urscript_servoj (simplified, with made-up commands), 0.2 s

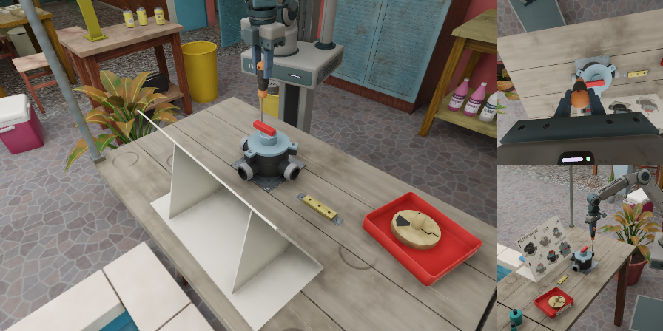R joints 8 37 48 87 -28 70 -118, 560 221 268, 0 0 -100, 30 95 0, 30. Torso joints 593. Camera 1201 613 581, -63 -44 -65, -55 83 -3
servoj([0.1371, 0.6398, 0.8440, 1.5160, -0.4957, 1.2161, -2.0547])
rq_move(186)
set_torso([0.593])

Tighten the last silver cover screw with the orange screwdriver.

servoj([0.0718, 0.6101, 0.7303, 1.5200, -0.4236, 1.1810, -1.6442])
rq_move(208)
